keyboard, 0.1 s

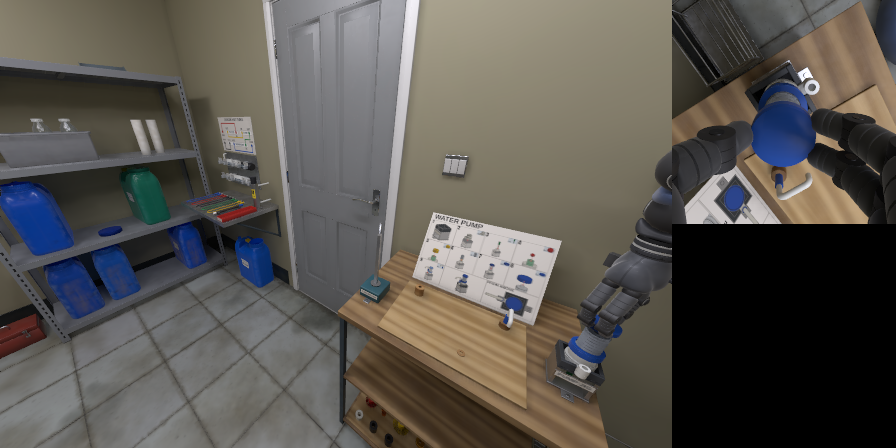R 612 418 367, -1 100 -1, -96 -1 -29, 43, tips 0 -35 176, 15 30 177, -15 30 177. Base. Camera 640, 0 42 91, 100 1 0

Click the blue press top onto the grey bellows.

> f3 x15
